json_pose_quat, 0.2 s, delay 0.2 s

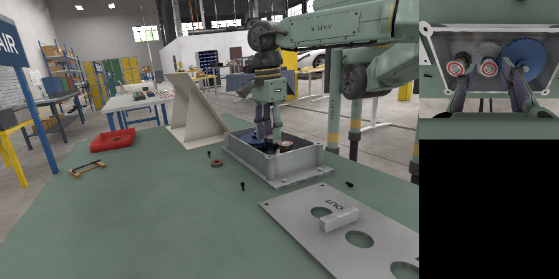R 566 -117 941, 0 0 -100, -37 -93 0, 49. Base. Camera 1070 247 1139, -60 -74 -30, -75 65 -12
{"arm": {"position": [0.566, -0.117, 0.941], "rotation": [0.002, 0.982, -0.190, 0.001], "gripper": 0.049}, "base": [0.000, 0.000, 0.000]}

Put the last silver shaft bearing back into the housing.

{"arm": {"position": [0.566, -0.117, 0.952], "gripper": 0.050}}
